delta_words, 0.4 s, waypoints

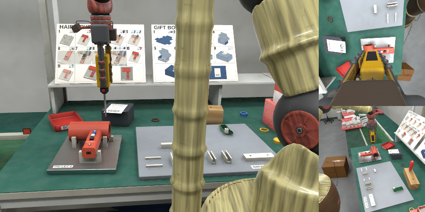R -182 216 924, 1 100 1, 4 1 -100, 41. Base. Camera 475, 0 32 95, 100 -1 0

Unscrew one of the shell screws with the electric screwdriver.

R left 29 down 16 near 15 tipnear 1 close 10 B500500500
